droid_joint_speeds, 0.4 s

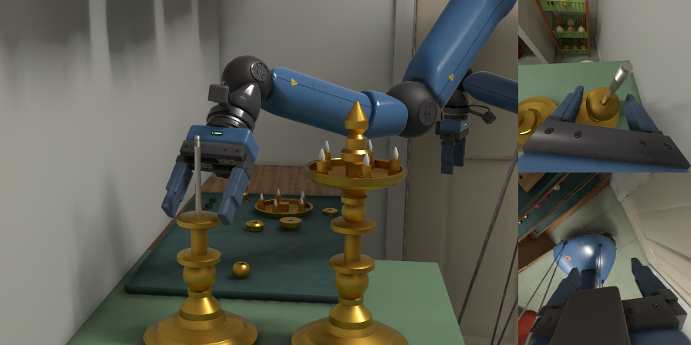R joints 0 -26 132 0 -106 0, 272 -215 843, 0 0 -100, 0 -100 0, 94. L joints 58 31 77 -27 -72 -142, 348 821 969, -7 70 -71, 99 10 0, 74. Torso joints 693. Base. Camera -180 1589 1230, 48 -85 -22, -87 -49 0

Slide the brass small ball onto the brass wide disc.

[0.00, 0.00, 0.00, 0.00, 0.00, 0.00, 0.00, -0.18, -0.31, 0.56, -0.05, -0.29, 0.00, 0.45, 0.000, 0.000, 0.000, 0.000]
